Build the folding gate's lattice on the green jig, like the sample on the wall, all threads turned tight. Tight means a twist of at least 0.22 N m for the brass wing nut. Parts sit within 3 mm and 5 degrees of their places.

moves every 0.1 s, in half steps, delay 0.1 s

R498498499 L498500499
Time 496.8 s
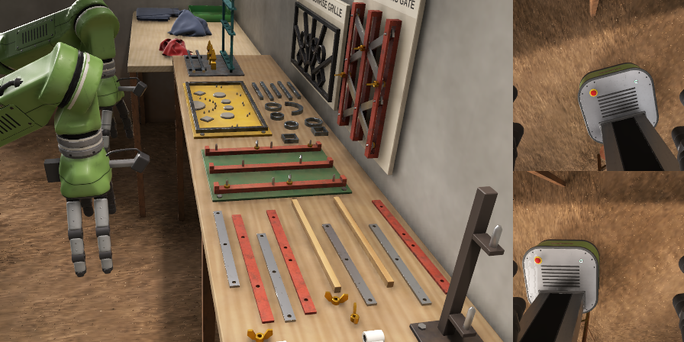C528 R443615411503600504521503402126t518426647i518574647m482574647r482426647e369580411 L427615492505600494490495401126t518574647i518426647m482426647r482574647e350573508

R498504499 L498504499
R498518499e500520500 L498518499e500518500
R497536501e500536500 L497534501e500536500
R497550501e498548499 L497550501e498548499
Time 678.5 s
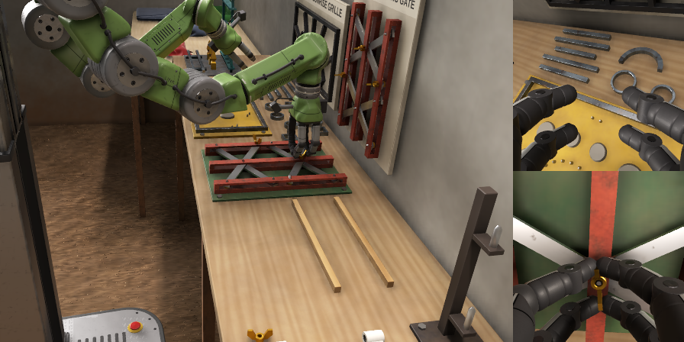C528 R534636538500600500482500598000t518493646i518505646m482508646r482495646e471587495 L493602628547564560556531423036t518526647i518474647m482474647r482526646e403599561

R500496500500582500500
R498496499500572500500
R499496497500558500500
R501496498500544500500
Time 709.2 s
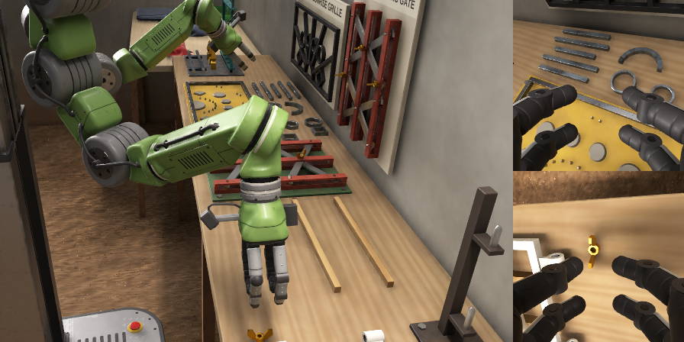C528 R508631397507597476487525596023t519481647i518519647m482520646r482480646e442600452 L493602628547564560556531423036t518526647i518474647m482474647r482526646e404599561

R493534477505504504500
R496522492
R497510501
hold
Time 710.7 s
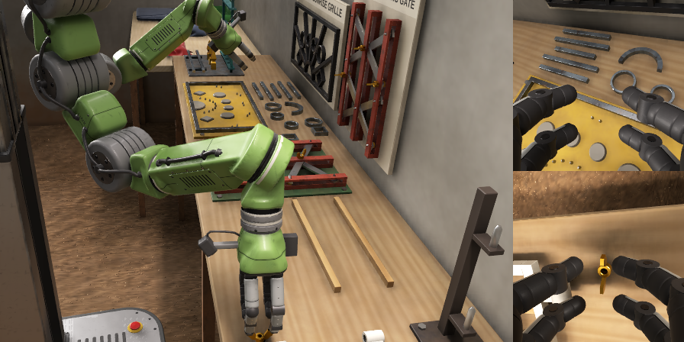C528 R507638393504598479488521597023t519481647i518519647m482520646r482480646e445601448 L493602628547564560556531423036t518526647i518474647m482474647r482526646e404599561

R497516501501508498500
R498522499t500505500i500495500m500495500
R500522500501504498500t500505500i500495500m500495500r500505500
R500516500t500505500i500495500m500495500r500505500
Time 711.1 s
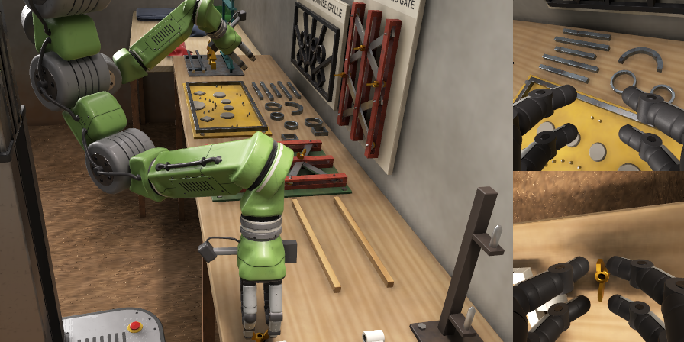C528 R507642393504598480492520598012t519486647i518514647m482515647r482485646e444602448 L493602628547564560556531423036t518526647i518474647m482474647r482526646e404599561

R497508501t500505500i500495500m500495500r500505500
R497502501t500505500i500495500m500495500r500505500
Rt500505500i500495500m500495500r500505500
Rt499500500i500499500m500495500r500505500
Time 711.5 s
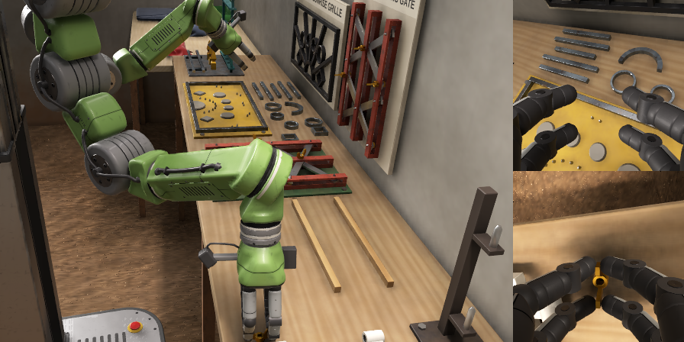C528 R507644393504598480493520598001t519492647i518509647m482509647r482491647e444602449 L493602628547564560556531423036t518526647i518474647m482474647r482526646e404599561

Rt500505497i500492496m500493497r500507497
R498500499t500515492i500478488m500479489r500520489
R498498499t500524486i500467478m500468478r500532478
R497490501t500526484i500464475m500465475r500535475
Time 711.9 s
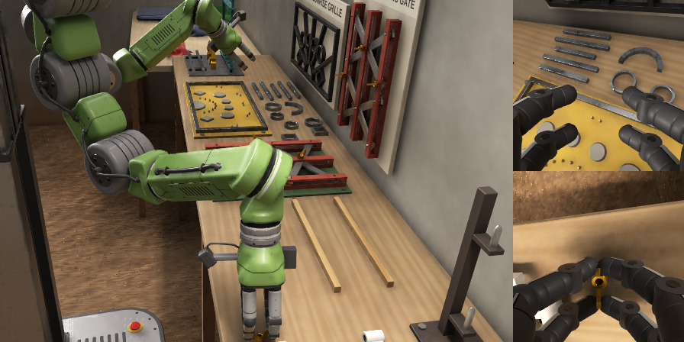C528 R507644393504598480493520598000t519494646i518507646m482507646r482493646e444602449 L493602628547564560556531423036t518526647i518474647m482474647r482526646e404599561

R499478504499496502500t500525485r500534477
R501460515499486504500t500524485i500465476
R502448530501474504500
R505442553501452509500
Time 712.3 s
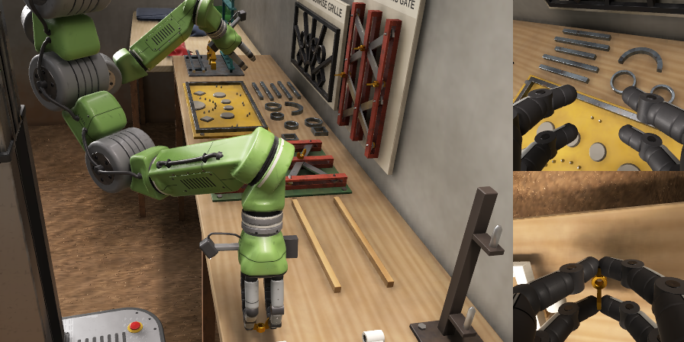C528 R508638395504598480486521597000t519494646i518507646m482507646r482494645e444601449 L493602628547564561556531423036t518526647i518474647m482474647r482526646e404599561

R510444571502434513500
R512456589501416517500
R514470602502406518500
R514482608502400518500
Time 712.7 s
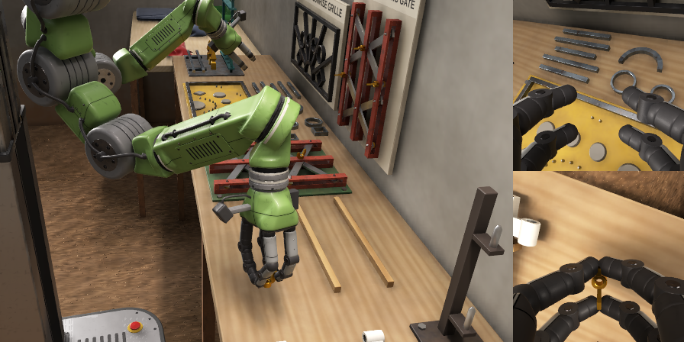C528 R510628413504598483433516573000t519494646i518507646m482507646r482494645e443595454 L493602628547564561556531423036t518526647i518474647m482474647r482526646e404599561

R516486609502398518500
R514492608502396518500
R514494608505396516500e493466521 Le500502500
R514496608506396515500
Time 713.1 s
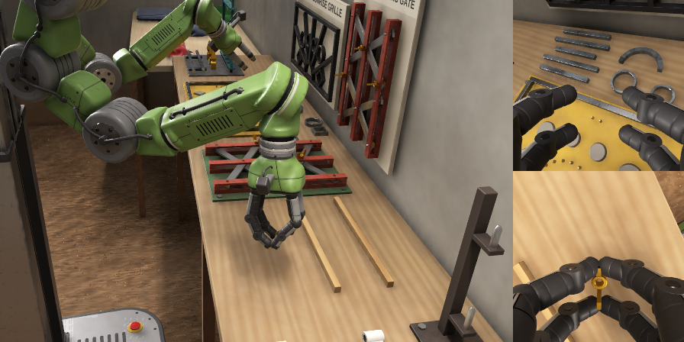C528 R514626435503599486401504510000t519494646i518507646m482507646r482494645e441589459 L493602628547564561556531423036t518526647i518474647m482474647r482526646e404599561

R516496609504396512500
R513500610504396512500
R514498608504396512500
R515500606505398510500
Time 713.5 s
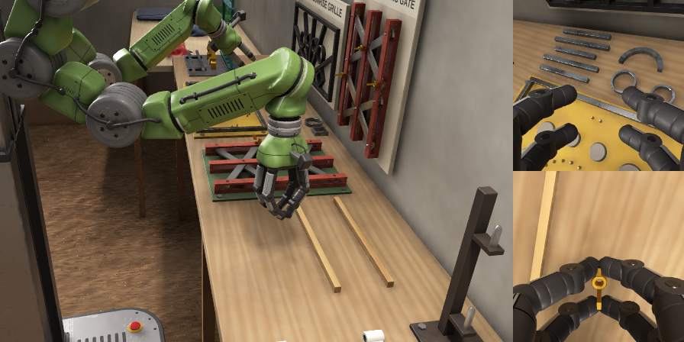C528 R517626458502599490420495441000t519494646i518507646m482507646r482494645e442584463 L493602628547564561556531423036t518526647i518474647m482474647r482526646e404599561

R516500609506396508500
R516502609506396508500
R516500609506396506500
R516502609506396506500
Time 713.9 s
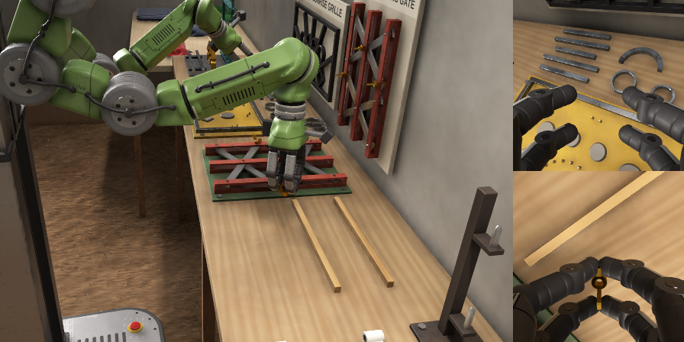C528 R520626478501600493472494404000t519494646i518507646m482507646r482494645e445581466 L493602628547564561556531423036t518526647i518474647m482474647r482526646e404599561

R516504607507398504500
R516510603507400504500
R514514596508406503500
R512516582506422502500
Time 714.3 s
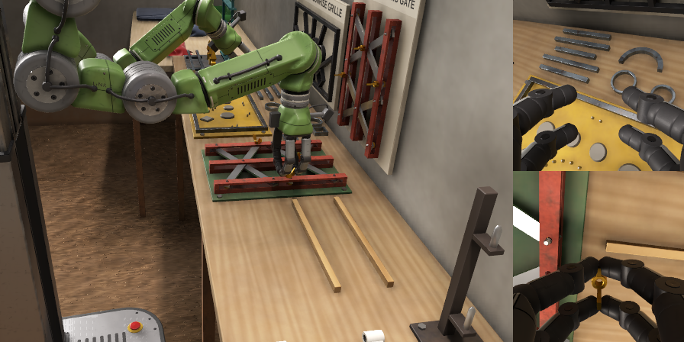C528 R524628499500600497542497409000t519494646i518507646m482507646r482494645e452578473 L493602628547564560556531423036t518526647i518474647m482474647r482526646e404599561

R508518562504440499500
R506516538504464499500
R502512518504482499500
R501506504503492499500
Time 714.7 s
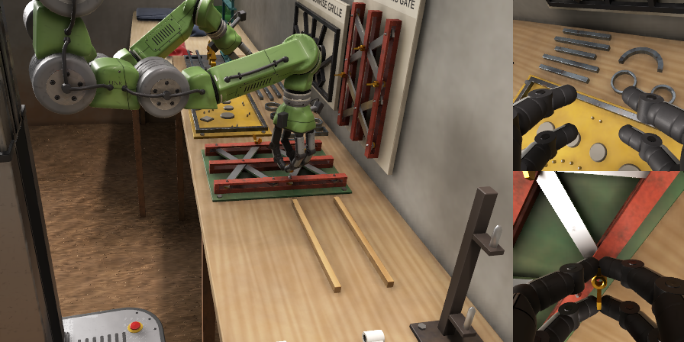C528 R525632511499600500573500432000t519494646i518507646m482507646r482494645e457577478 L493602628547564560556531423036t518526647i518474647m482474647r482526646e404599561

hold
hold
hold
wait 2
R499500497
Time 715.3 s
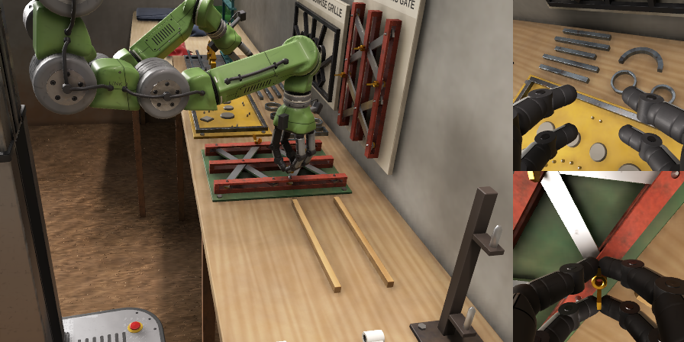C528 R526632511500600500574500433000t519494646i518507646m482507646r482494645e456578478 L493602628547564560556531423036t518526647i518474647m482474647r482526646e404599561

hold
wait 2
R499500497500490500500
R499500497500480500500
R498502499500478500500
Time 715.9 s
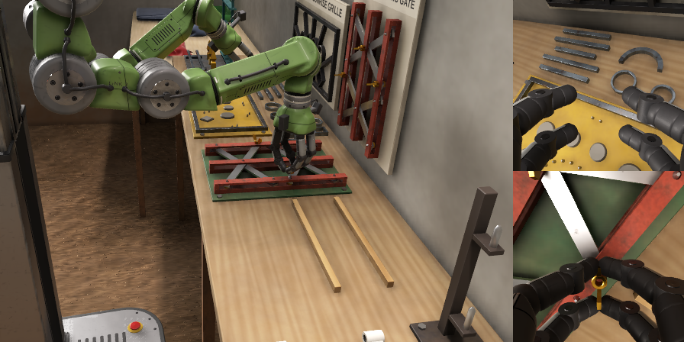C528 R526632511500600500577500436000t519494646i518507646m482507646r482494645e456578478 L493602628547564560556531423036t518526647i518474647m482474647r482526646e404599561

R496502499500482500500
R496504499500490500500
R499506497
R499508497
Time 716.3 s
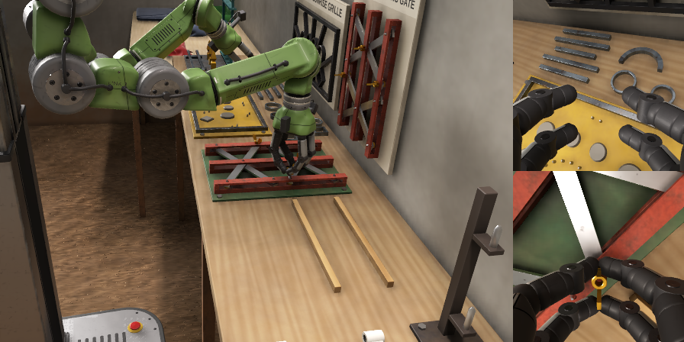C528 R525633511500600500583500444000t519494646i518507646m482507646r482494645e456577478 L493602628547564560556531423036t518526647i518474647m482474647r482526646e404599561

R498506499
R498508499
R498508499500502500500
R499506497500514500500
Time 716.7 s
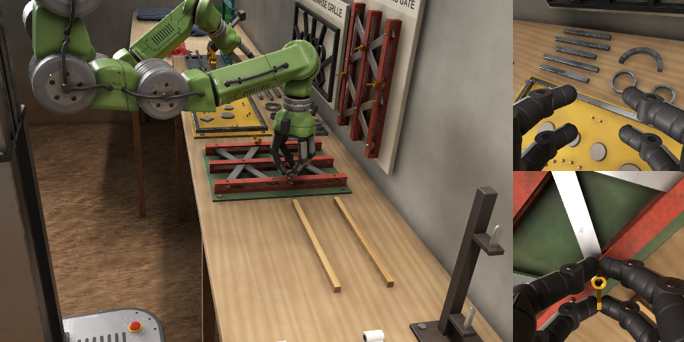C528 R525635511500600500583500444000t519494645i518507646m482507646r482494645e456578478 L493602628547564560556531423036t518526647i518474647m482474647r482526646e404599561

R499500497500532500500
R501498498500554500500
R501498498500572500500
R501498498500592500500
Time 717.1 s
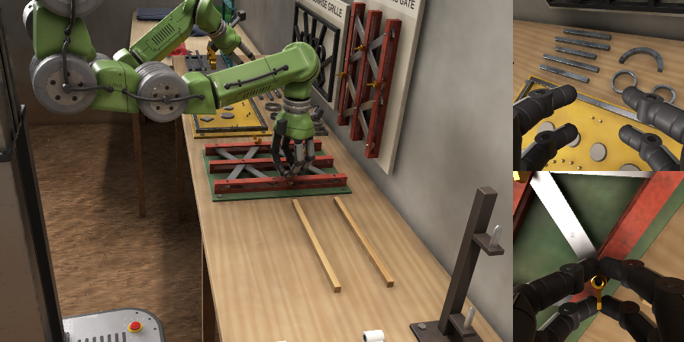C528 R525635511500600500565500424000t519494645i518507646m482507646r482494646e456579478 L493602628547564560556531423036t518526647i518474647m482474647r482526646e404599561

R501498498498608499500
R499498497498616499500
R499498497500618500500
R499498497500618500500
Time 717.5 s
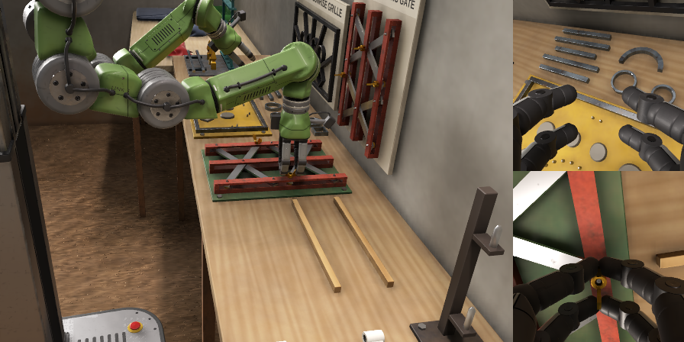C528 R525635511501600500496500400000t519494645i518507646m482507646r482494646e456583478 L493602628547564560556531423036t518526647i518474647m482474647r482526646e404599561

R499496497499618502500
R499498497499618502500
R499498497500618500500t500523486
R499496497500618500500
